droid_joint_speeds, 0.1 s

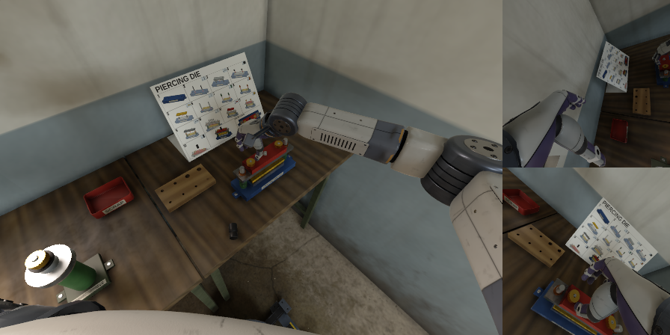R joints 77 16 -88 85 64 -51 22, 584 87 1029, 2 2 -100, 61 79 3, 44, tips 14 17 124, 24 76 125, 6 76 125, -10 40 66, -21 39 59. L joints -1 87 57 103 92 -110 10, 359 515 1380, 0 0 -100, -100 0 0, 96, tips 15 12 123, 21 -106 124, 4 -106 125, -13 -107 122, -28 -104 102. Torso joints 811. Base. Head 9 51. Camera 126 12 1518, 63 10 -77, 15 -99 0

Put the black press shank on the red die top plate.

[0.00, -0.01, 0.00, 0.00, -0.01, -0.01, 0.02, 0.54, 0.000, 0.000, 0.000, 0.000, 0.000, 0.000, 0.000, 0.000, 0.000, 0.000, 0.000, 0.000, 0.000, 0.000, 0.000, 0.01, -0.02, 0.01, -0.01, -0.01, -0.01, -0.02, 0.00, 0.000, 0.000, 0.000, 0.000, 0.000, 0.000, 0.000, 0.000, 0.000, 0.000, 0.000, 0.000, 0.000, 0.000, 0.000, 0.000, 0.000, 0.000, 0.24, 0.00, 0.00]
